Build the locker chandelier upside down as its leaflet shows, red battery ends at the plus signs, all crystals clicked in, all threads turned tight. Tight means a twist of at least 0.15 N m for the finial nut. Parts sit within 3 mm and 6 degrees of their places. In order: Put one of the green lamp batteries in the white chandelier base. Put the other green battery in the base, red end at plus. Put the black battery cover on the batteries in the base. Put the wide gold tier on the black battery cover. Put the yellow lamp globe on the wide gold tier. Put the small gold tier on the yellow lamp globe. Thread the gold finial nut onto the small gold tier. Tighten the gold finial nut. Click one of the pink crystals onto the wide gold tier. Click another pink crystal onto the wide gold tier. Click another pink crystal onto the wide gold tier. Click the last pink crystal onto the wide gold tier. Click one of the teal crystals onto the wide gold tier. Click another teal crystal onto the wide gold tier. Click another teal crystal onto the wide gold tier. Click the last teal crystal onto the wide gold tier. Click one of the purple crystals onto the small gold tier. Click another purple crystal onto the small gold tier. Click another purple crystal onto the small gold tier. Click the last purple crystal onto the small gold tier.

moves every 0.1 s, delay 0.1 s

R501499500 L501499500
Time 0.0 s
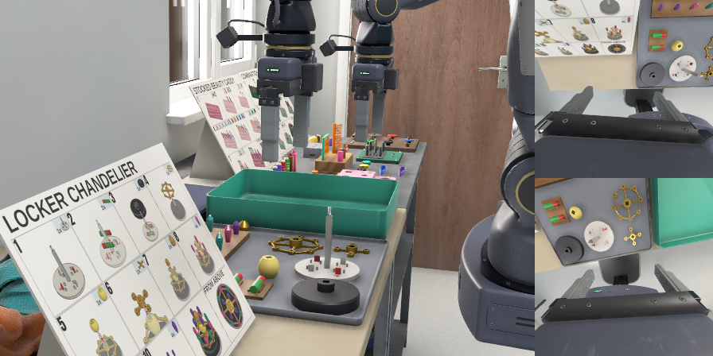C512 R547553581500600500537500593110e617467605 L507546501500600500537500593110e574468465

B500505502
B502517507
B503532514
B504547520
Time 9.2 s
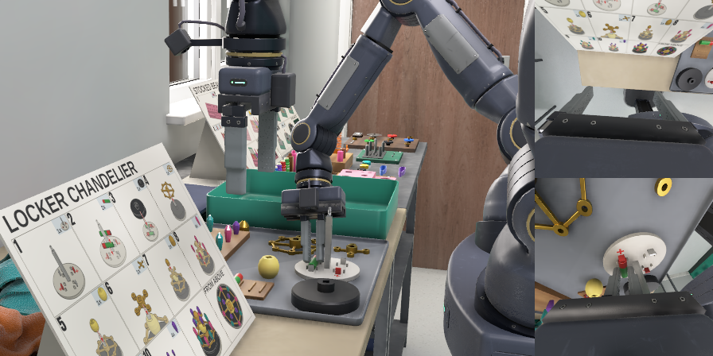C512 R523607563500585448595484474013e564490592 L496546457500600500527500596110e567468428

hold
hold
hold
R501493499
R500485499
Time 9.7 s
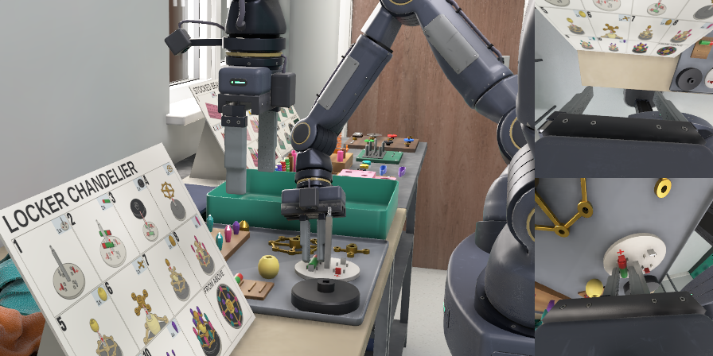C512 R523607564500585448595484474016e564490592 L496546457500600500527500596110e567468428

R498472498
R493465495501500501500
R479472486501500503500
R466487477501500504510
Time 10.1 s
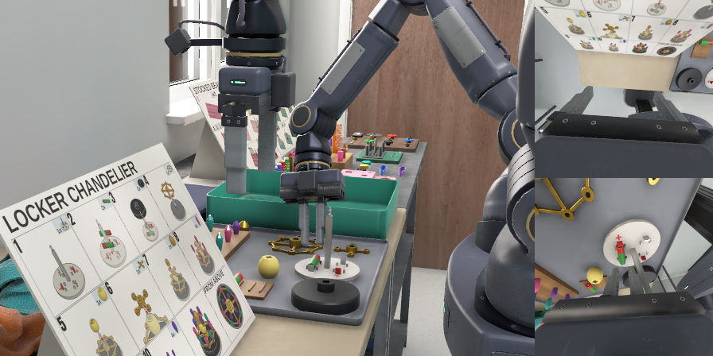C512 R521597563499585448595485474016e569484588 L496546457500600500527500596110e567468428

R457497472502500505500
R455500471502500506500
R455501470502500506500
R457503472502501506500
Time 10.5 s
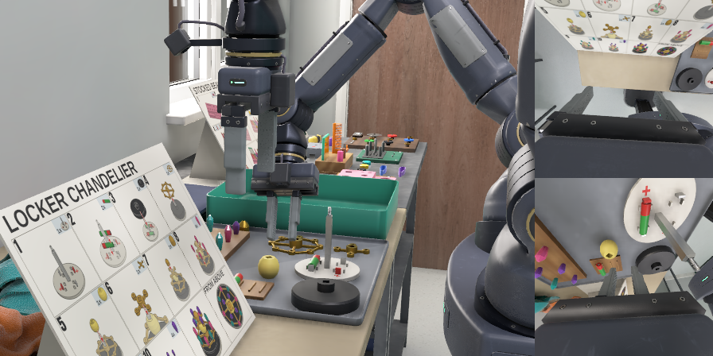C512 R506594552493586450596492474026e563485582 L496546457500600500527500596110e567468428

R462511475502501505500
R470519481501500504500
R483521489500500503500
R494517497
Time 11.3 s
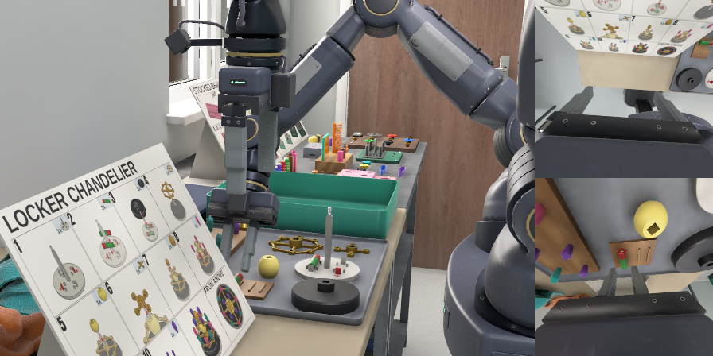C512 R488603540486587452596500473026e550495576 L496546457500600500527500596110e567468428

R501504500
R501509499500499500500
R501512499e495509505
R501511500
R501506501
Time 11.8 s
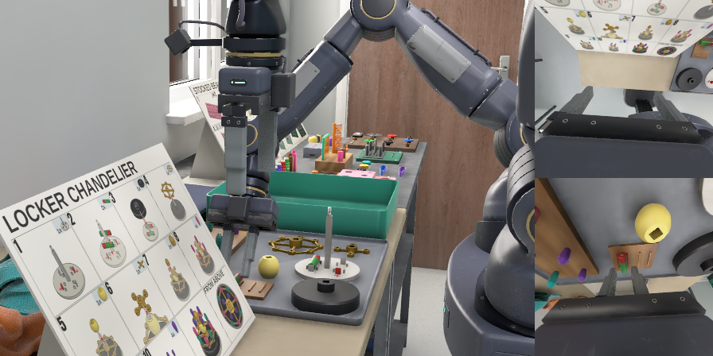C512 R488606540487587452597500474026e548497577 L496546457500600500527500596110e567468428

R501502500
hold
R502499500500500500474
R501499500
R501499500
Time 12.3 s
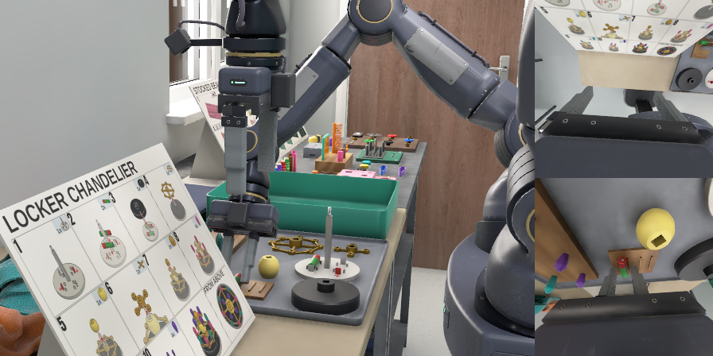C512 R488608540487587452596500474026e547498577 L496546457500600500527500596110e567468428

hold
hold
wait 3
R501493500500498500500
R502484500500494500500
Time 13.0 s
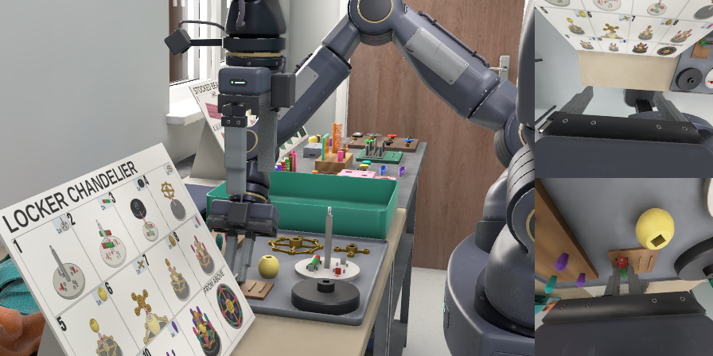C512 R489608540487587452596500474013e547498577 L496546457500600500527500596110e567468428

R504471500500481500500
R508463500500468499500
R517462502500459498500
R526467505501456497500
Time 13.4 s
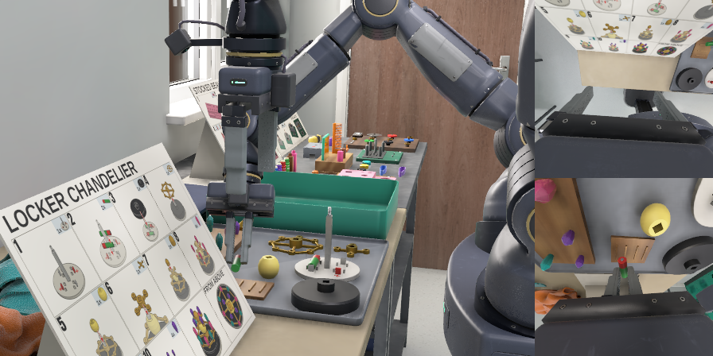C512 R490598540500587450600500499013e549495576 L496546457500600500527500596110e567468428

R535473508501454497500
R540477510501454497500
R543480512501454498500
R545481514502454498500
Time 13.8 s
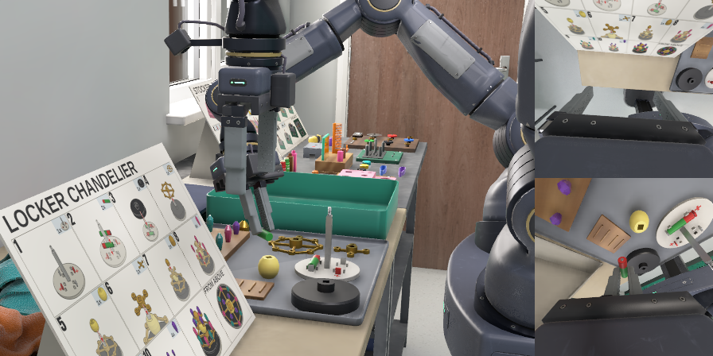C512 R502586543532587462581496558013e550494575 L496546457500600500527500596110e567468428

R545483514503454498500
R545483515503453498500
R541485514502454498500
R538488515502453499500
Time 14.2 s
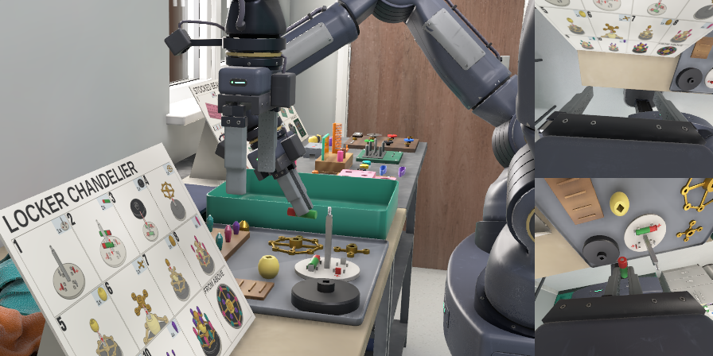C512 R520579549549587492529492595013e556487572 L496546457500600500527500596110e567468428

R535494515503453500500
R531499515503454501500
R526507514502454501500
R519516513502455501500
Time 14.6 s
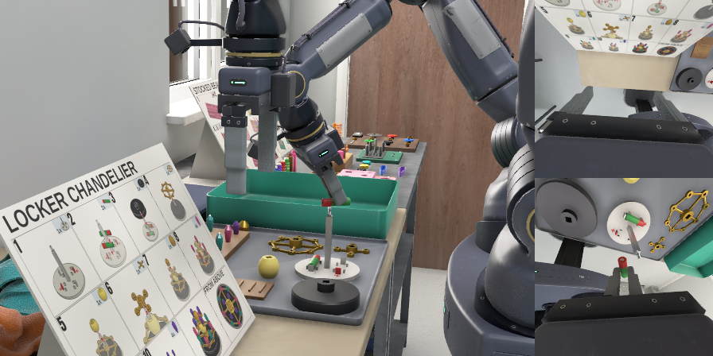C512 R534576556543586527464489593013e565479571 L496546457500600500527500596110e567468428

R512529512502456501500e499500500
R505539511502458501500
R498546509501464501500
R494545505500472502500
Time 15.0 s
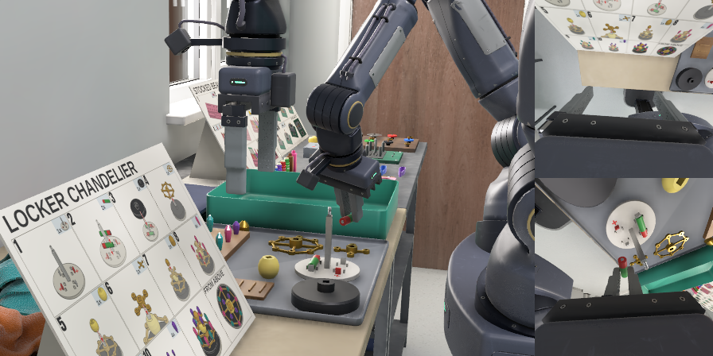C512 R539587561517586549417486554013e565478570 L496546457500600500527500596110e567468428

R493534503500482502500
R495522502500490501500
R498509501500496501500
R499503500
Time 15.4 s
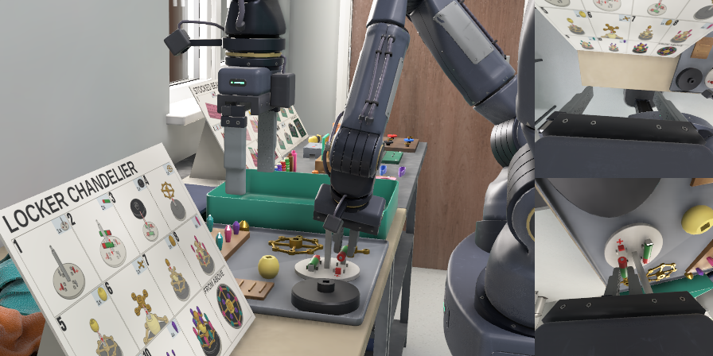C512 R536602563501585552405485527013e556484567 L496546457500600500527500596110e567468428

hold
hold
R501502501
R501504501
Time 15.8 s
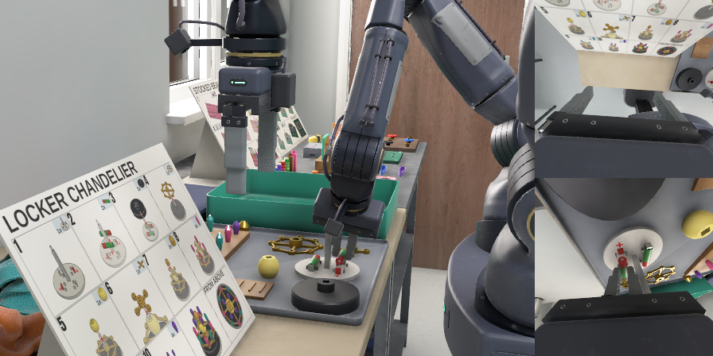C512 R536603563500586552405484526013e556485567 L496546457500600500527500596110e567468428

R501504502
R501502502
R501503501
R501504500
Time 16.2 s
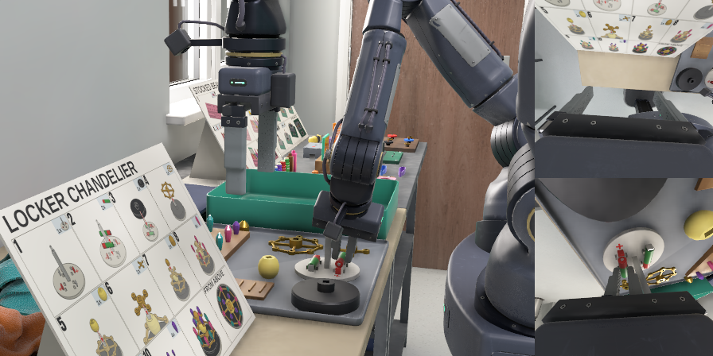C512 R536604563500586552405484526013e555486566 L496546457500600500527500596110e567468428

R501506500
R501506500
R501504500
hold
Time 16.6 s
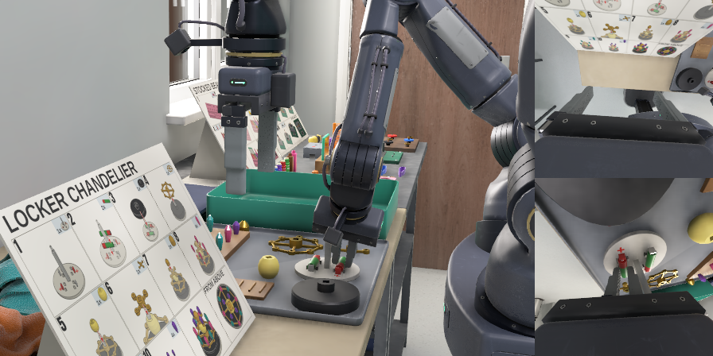C512 R536607563500586552405484526013e553487566 L496546457500600500527500596110e567468428

R501501500
hold
R501501500500500499510
R502500500500500500503
R502499500
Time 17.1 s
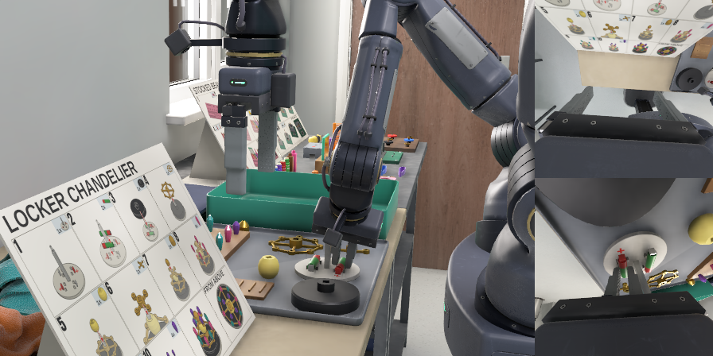C512 R536607563500585552405485526013e552488566 L496546457500600500527500596110e567468428

hold
hold
hold
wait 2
R501492500
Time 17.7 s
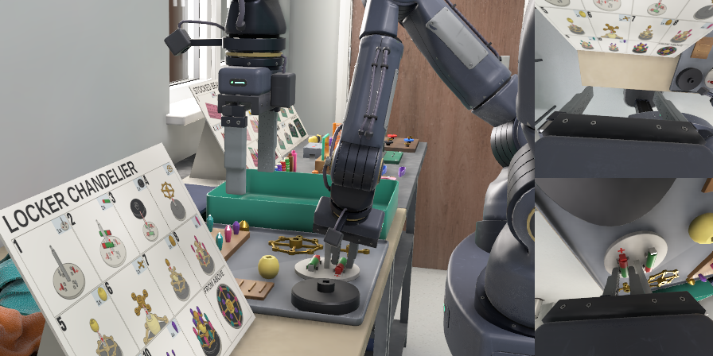C512 R536607563500585552405484526016e553487566 L496546457500600500527500596110e567468428

R502483500499501500500
R502469499497508500500
R502460496494516501500
R498460483490528503500
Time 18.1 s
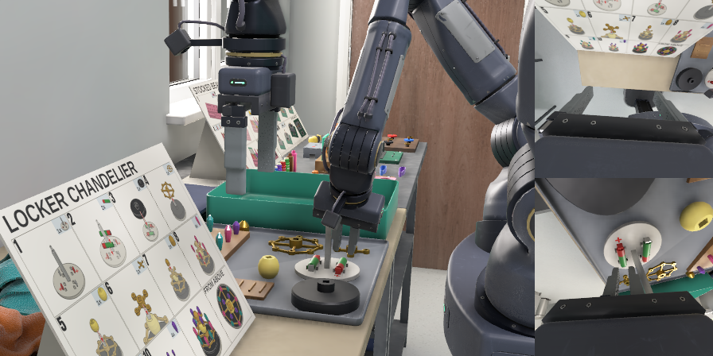C512 R536598563503587550407485533016e558483568 L496546457500600500527500596110e567468428

R494468469486537505522
R488481457485542507500
R484491451485544509500
R483501449486544512500
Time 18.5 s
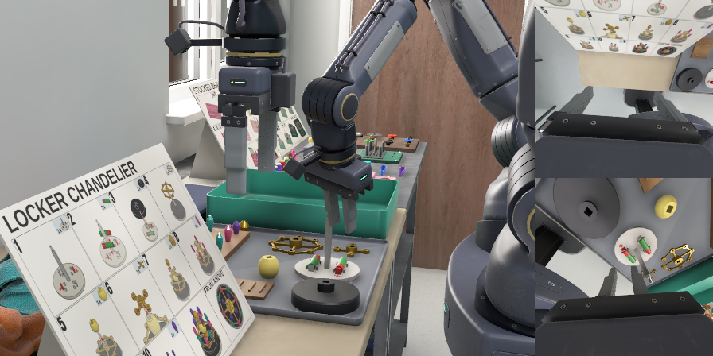C512 R533587549516595526438489578033e567478572 L496546457500600500527500596110e567468428

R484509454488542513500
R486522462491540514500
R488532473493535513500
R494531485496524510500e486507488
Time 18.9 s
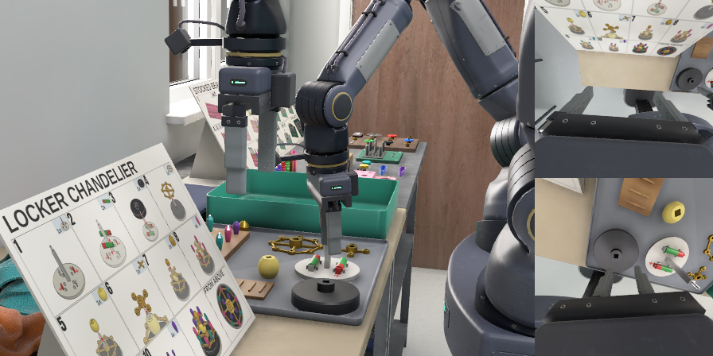C512 R527592532507600504491497600038e565478568 L496546457500600500527500596110e567468428

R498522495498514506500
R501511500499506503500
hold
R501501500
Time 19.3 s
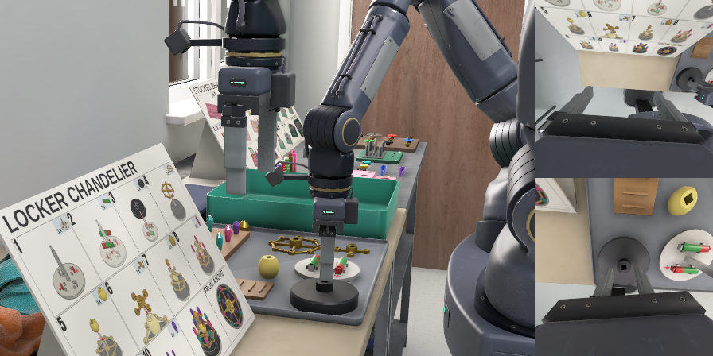C512 R526600529500600500510500599038e561480564 L496546457500600500527500596110e567468428

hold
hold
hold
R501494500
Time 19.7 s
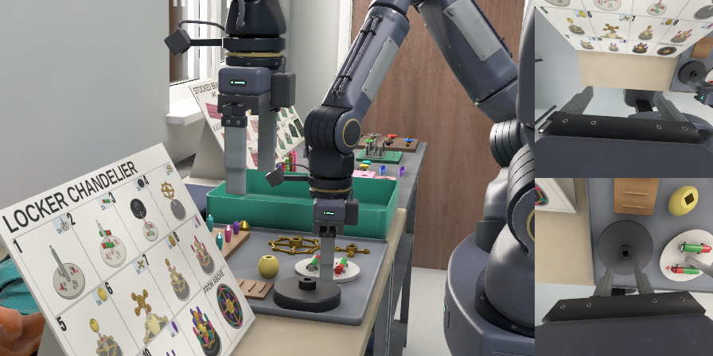C512 R526600529500600500510500600038e561480564 L496546457500600500527500596110e567468428

R499490501
R488491505
R479497508
R482504507
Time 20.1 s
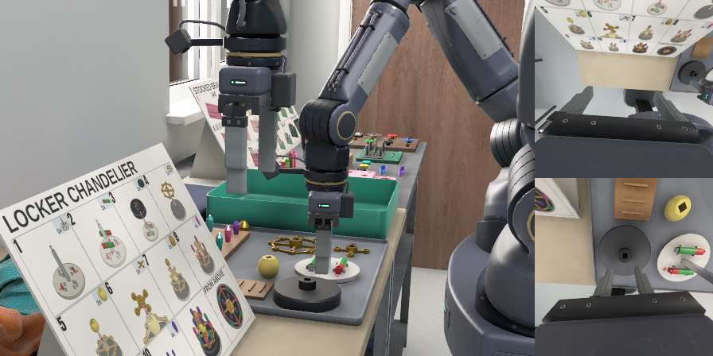C512 R522598530500600500510500600038e562480565 L497546457500600500527500596110e567468428

R492508503
R499506501
hold
hold
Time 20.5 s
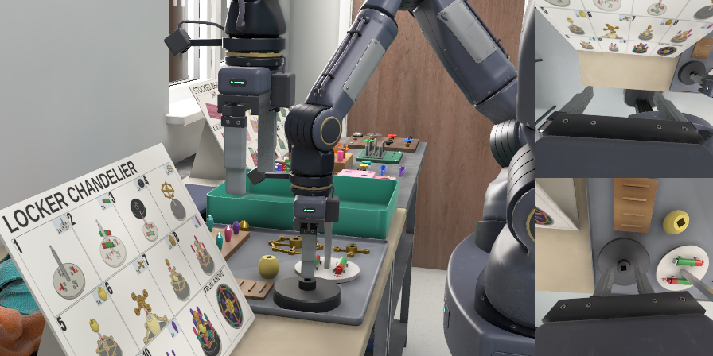C512 R519600531500600500510500600038e558482565 L496546457500600500527500596110e567468428

hold
R501504500
R500508500
R500511500
R500510501
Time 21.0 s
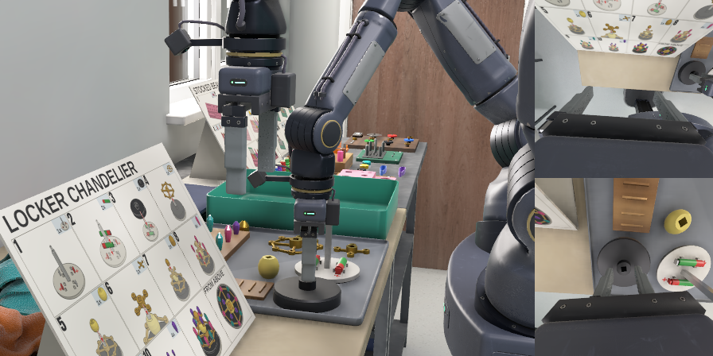C512 R519602531500600500510500600038e557483564 L496546457500600500527500596110e567468428

hold
hold
R501499500
R501500500500500500462
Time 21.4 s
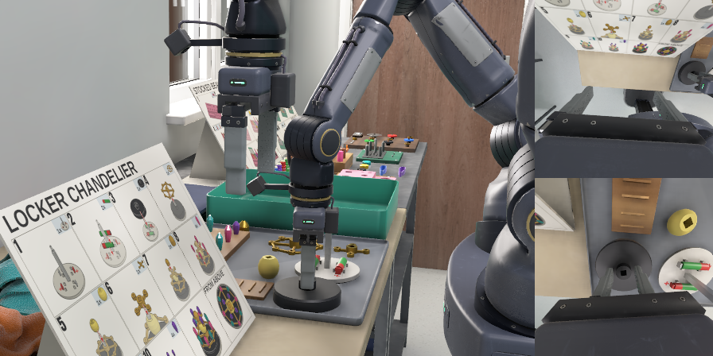C512 R518605532500600500510500600038e555485564 L496546457500600500527500596110e567468428

hold
hold
R501499500
hold
hold
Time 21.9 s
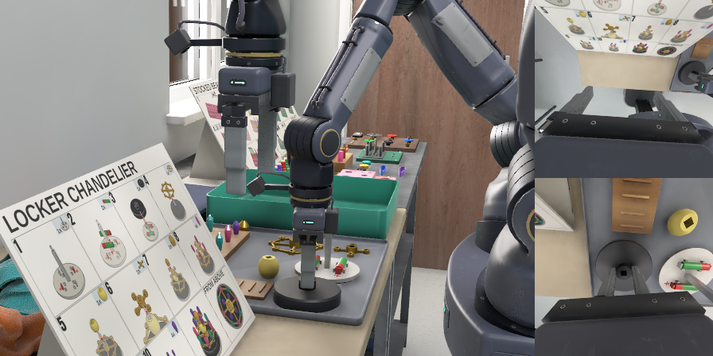C512 R518605531500600500510500600027e555485564 L496546457500600500527500596110e567468428

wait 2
R501492500
R501482500
R501466500
R501454501
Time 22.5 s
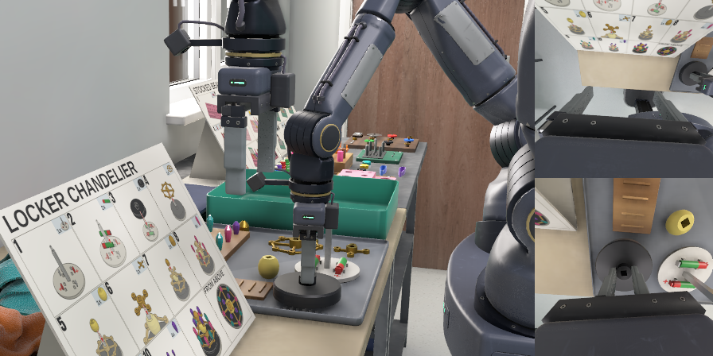C512 R519601531500600500510500600027e557483564 L496546457500600500527500596110e567468428

R503446506500501500500
R506448513500502500500
R510454525500505500500
R515461536500507500500
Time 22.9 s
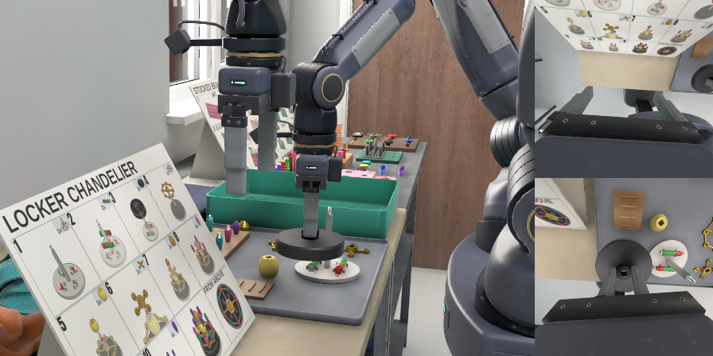C512 R519581534500600500511500599027e571475569 L496546457500600500527500596110e567468428

R518471545500508499500
R519479549500509499500
R518490548500509499500
R517500543500508500500
